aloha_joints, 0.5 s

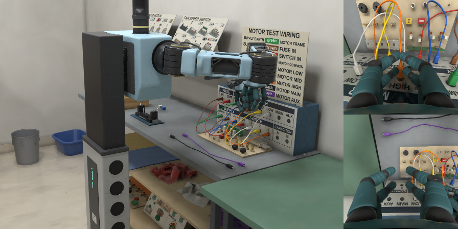R joints 86 51 -84 108 88 -93 -33, 458 -195 1019, 1 0 -100, 1 100 0, 20, tips 18 -18 131, 19 18 131, -19 18 131, -19 -18 131. L joints 77 1 -78 49 78 -85 -44, 566 -23 952, -1 -14 -99, 1 99 -14, 0, tips 19 3 131, 19 -6 132, -19 -10 131, -19 11 131. Torso joints 747. Base. Camera -654 -1403 1437, 50 82 -27, 86 -51 1
[1.341, 0.012, -1.353, 0.852, 1.363, -1.478, -0.773, 0.00, 0.019, 0.003, 0.131, 0.019, -0.006, 0.132, -0.019, -0.010, 0.131, -0.019, 0.011, 0.131, 1.495, 0.890, -1.465, 1.883, 1.531, -1.629, -0.570, 0.18, 0.018, -0.018, 0.131, 0.019, 0.018, 0.131, -0.019, 0.018, 0.131, -0.019, -0.018, 0.131, 0.747, 0.000, 0.000, 0.000]

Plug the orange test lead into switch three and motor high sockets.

[1.358, -0.067, -1.346, 0.679, 1.365, -1.464, -0.862, 0.00, 0.019, -0.023, 0.113, 0.019, 0.033, 0.101, -0.019, 0.026, 0.105, -0.019, -0.026, 0.105, 1.493, 0.882, -1.466, 1.865, 1.532, -1.628, -0.581, 0.18, 0.018, -0.018, 0.131, 0.019, 0.018, 0.131, -0.019, 0.018, 0.131, -0.019, -0.018, 0.131, 0.746, 0.000, 0.000, 0.000]
